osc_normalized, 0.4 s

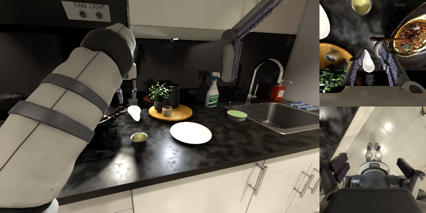R 280 15 318, 0 0 -100, 0 -100 0, 120. L 433 494 187, 10 13 -99, -76 65 1, 43. Camera 79 55 343, 76 55 -34, 59 -81 0

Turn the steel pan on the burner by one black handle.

[0.000, 0.000, 0.000, 0.000, 0.000, 0.000, -1.00, 0.040, 0.156, -0.133, 0.024, -0.039, 0.168, 0.30]
